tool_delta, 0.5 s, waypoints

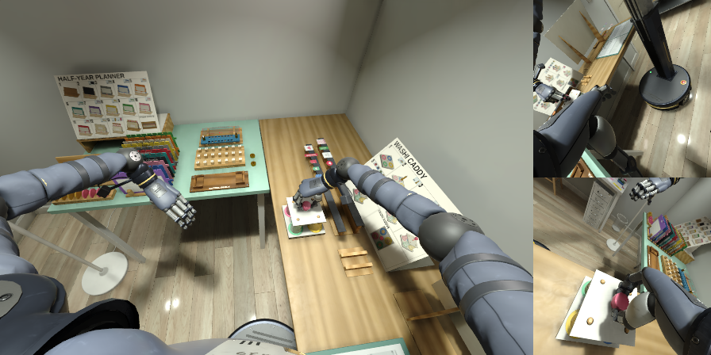R 152 675 428, 1 100 -1, -100 1 6, 26, tips 16 25 124, 24 66 125, 7 67 125, -10 42 57, -22 41 52. L -324 628 358, 0 100 0, -83 0 56, 96, tips 15 34 108, 21 -127 110, 4 -128 111, -12 -128 107, -30 -123 86. Base. Head 12 50. Camera 798, 0 77 64, 100 0 0

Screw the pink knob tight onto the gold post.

R500499500499500576485t502519495i498491497m500491497r500501499l500500500 L500499500500500500500t500500501i500499500m500500500r500499500l501500500 B500500500
